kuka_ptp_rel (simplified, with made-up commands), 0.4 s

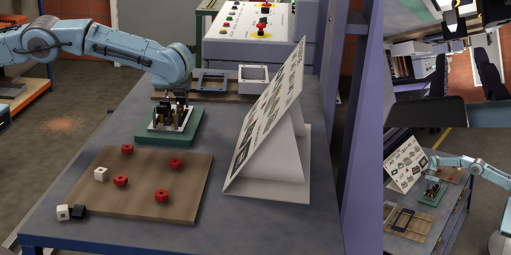R joints 3 68 11 37 12 93 53, 773 144 107, 0 76 -65, -100 0 0, 32. Torso joints 503. Base. Camera 1021 -1163 615, -16 89 -43, 98 17 0

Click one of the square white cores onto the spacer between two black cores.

PTP_REL {A1 3.38, A2 -7.84, A3 -1.26, A4 7.93, A5 -7.78, A6 1.23, A7 -13.86}
